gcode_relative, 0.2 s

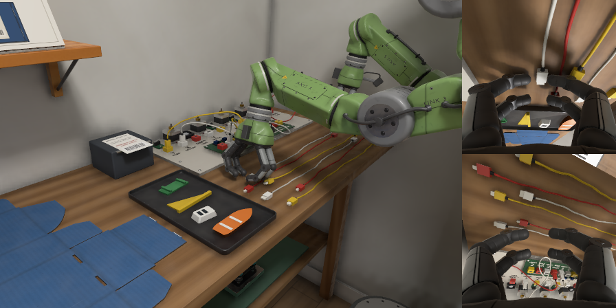R 403 -184 88, 12 12 -99, -34 94 7, 27, tips 18 -21 130, 18 22 131, -18 21 131, -18 -21 131. L 442 230 7, -3 30 -95, -100 -8 1, 23, tips 18 19 130, 18 -20 131, -18 -20 131, -18 20 130. Base. Camera -28 831 416, 60 -69 -41, -75 -66 1

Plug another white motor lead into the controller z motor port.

T1 G91 G1 X0.0 Y0.0 Z0.0 A0.0 B0.0 C0.0 S27.3
T2 G91 G1 X0.2 Y0.0 Z1.1 A0.0 B0.0 C0.0 S14.1
T2 M100 (thumb) 0.0 -6.0 -0.1
T2 M100 (index) 0.0 5.3 -0.1
T2 M100 (middle) 0.0 5.3 -0.1
T2 M100 (ring) 0.0 -5.3 -0.1
